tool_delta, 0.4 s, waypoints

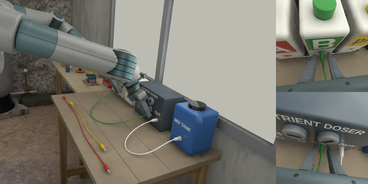R 99 527 1119, 48 85 20, 49 -8 -87, 32. L -89 527 1449, 52 84 13, 48 -17 -86, 32. Base. Camera 591, 3 34 94, 100 -9 0

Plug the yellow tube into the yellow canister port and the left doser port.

R497500486496500507500 L496501487505500493500 B500500500
